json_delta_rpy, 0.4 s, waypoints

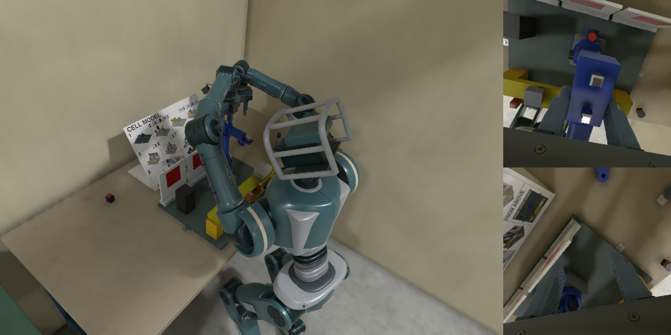R 580 -159 268, 0 0 -100, -39 -92 0, 55. L 438 14 339, -2 0 -100, 25 -97 0, 38. Base. Camera -382 635 1029, 55 -52 -65, -63 -77 9

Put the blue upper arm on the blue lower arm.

{"right": {"position": {"x": 0.1, "y": -0.2, "z": -0.1}}, "left": {"position": {"x": 0.1, "y": -0.1, "z": -9.4}, "grip": 0.30}, "base": {"forward": 0.0, "left": 0.1, "turn_left": 0.0}}
